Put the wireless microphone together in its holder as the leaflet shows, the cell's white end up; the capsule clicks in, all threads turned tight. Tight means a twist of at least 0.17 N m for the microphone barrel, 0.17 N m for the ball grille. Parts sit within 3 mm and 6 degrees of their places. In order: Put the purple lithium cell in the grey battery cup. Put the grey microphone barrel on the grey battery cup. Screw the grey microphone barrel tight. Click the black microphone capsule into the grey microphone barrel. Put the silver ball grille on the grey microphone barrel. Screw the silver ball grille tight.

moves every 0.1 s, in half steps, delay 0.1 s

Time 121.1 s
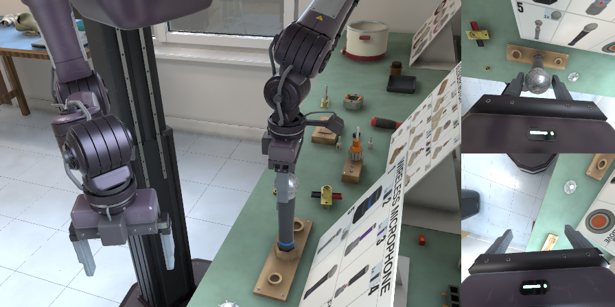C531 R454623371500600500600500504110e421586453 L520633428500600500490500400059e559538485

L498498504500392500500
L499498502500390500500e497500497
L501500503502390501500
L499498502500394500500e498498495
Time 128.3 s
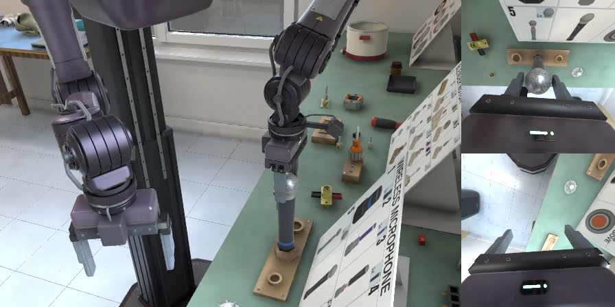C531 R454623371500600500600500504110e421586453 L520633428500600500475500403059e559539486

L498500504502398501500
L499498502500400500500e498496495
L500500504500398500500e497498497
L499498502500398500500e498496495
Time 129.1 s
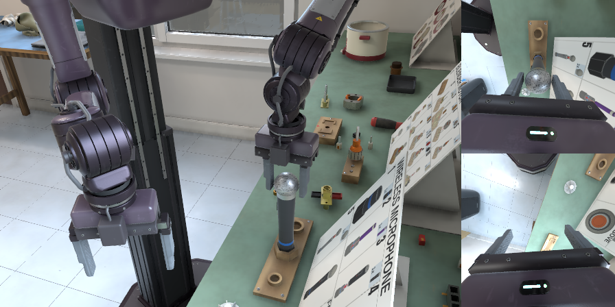C531 R454623371500600500600500504110e421586453 L520633428500600500595500468059e559538485

L501500503500478500500
L501498503500496500500
L499498502
L499498502500500500482
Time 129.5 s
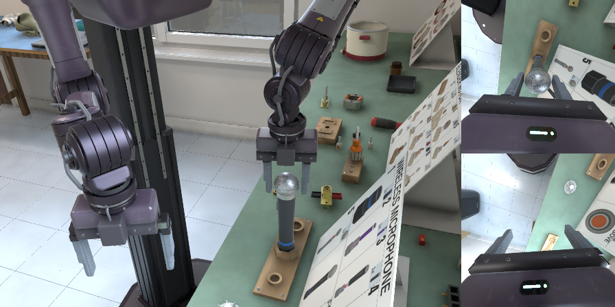C531 R454623371500600500600500504110e421586453 L520633428500600500599500484059e559539485

hold
hold
hold
hold
hold
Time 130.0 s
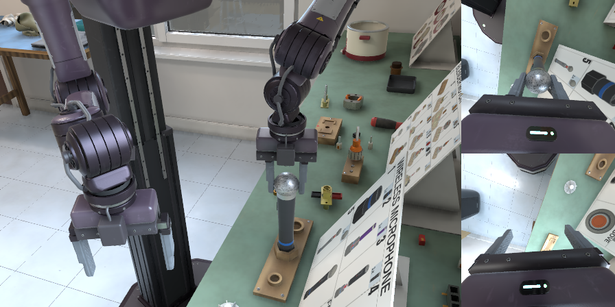C531 R454623371500600500600500504110e421586453 L520633428500600500599500484049e559539485

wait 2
L499500502500526500500e501488492
L499500502500556500500
L499500502500580500500
L499500502500596500500
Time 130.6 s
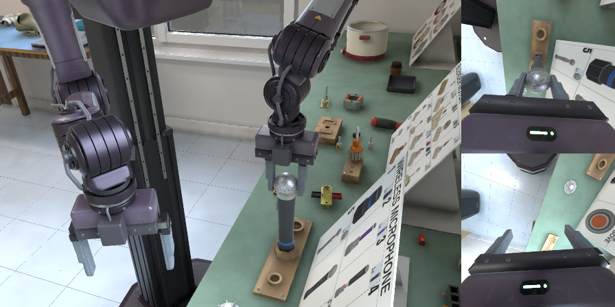C531 R454623371500600500600500504110e421586453 L520633428500600500586500449049e559536484

L499500502500602500500e500470485
L499500502500604500500
L499500502500604500500
L499500502499604502500
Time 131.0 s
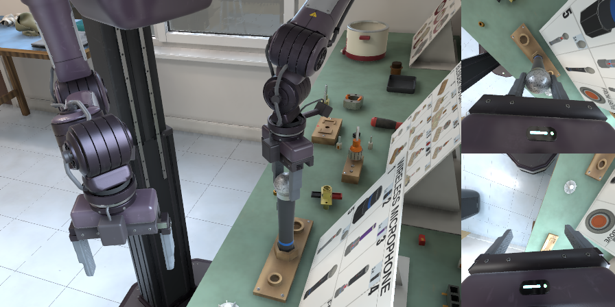C531 R454623371500600500600500504110e421586453 L520633428500600501524501403049e559530480

L499500502499604502500e497466483
L499500502498604499500
L499500502498604499500
L499500502500604500500
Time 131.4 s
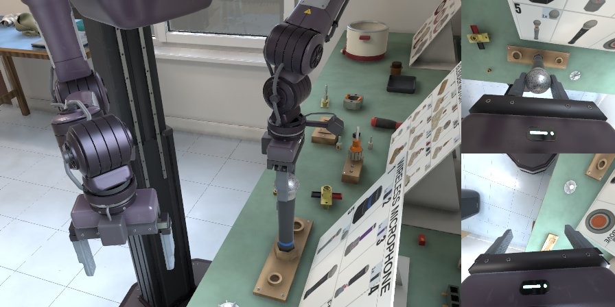C531 R454623371500600500600500504110e421586453 L520633428500600500448500415049e558523477

L499500502500604500500
L499500502499602502500e488468482
L499500502499604502500e492480488
L499500502500604500500e497490497
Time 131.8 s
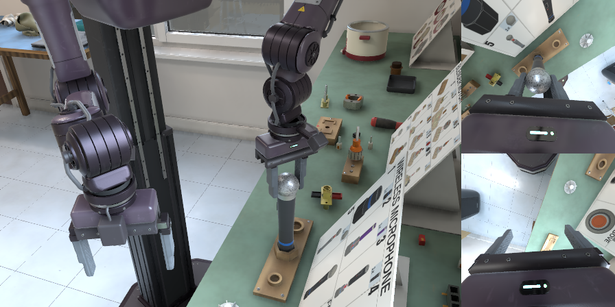C531 R454623371500600500600500504110e421586453 L520633428500600501401500487049e556517473

L499500502500604500500e497498497
L499500502499604502500e500504500
L499500502499604502500e500502500
L499500502499604502500e499500502
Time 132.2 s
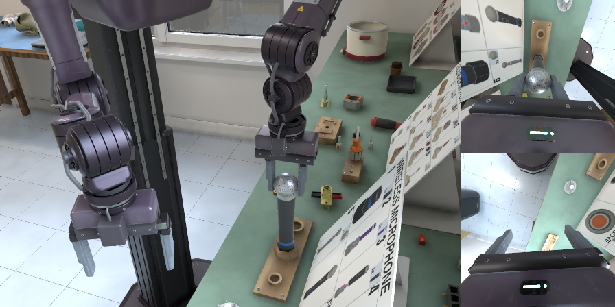C531 R454623371500600500600500504110e421587453 L520633428500600500415500553049e556516473

L499500502500604500500e501508503
L499500502500600500500
L499500502500590500500e500500500
L499500502500576500500
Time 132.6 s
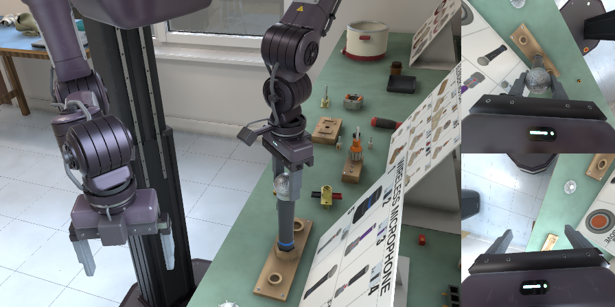C531 R454623371500600500600500504110e421586453 L520633428500600500473500596049e556516473

L499500502499562502500
L499500502499548502500
L501498503500534500490
L499498502498526499500
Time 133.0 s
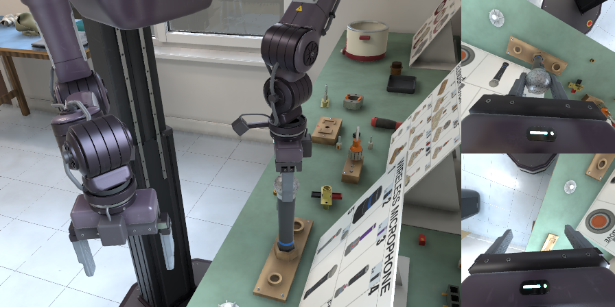C531 R454623371500600500600500504110e421586453 L520633428500600500509500600048e555514472

hold
L498498504500508500500
hold
hold
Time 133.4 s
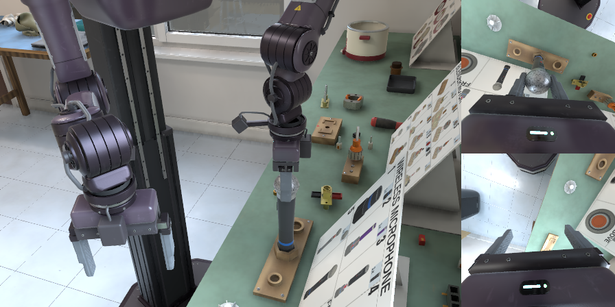C531 R454623371500600500600500504110e421586453 L520633428500600500515500599048e555514471

hold
hold
hold
L499498502500504500516
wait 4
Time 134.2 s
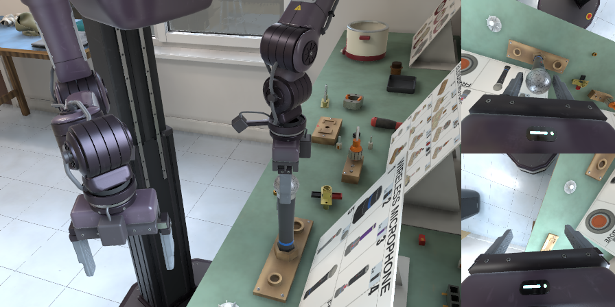C531 R454623371500600500600500504110e421586453 L520633428500600500516500599064e555513471

hold
hold
hold
L501480503500500500505
L500458504500500500516
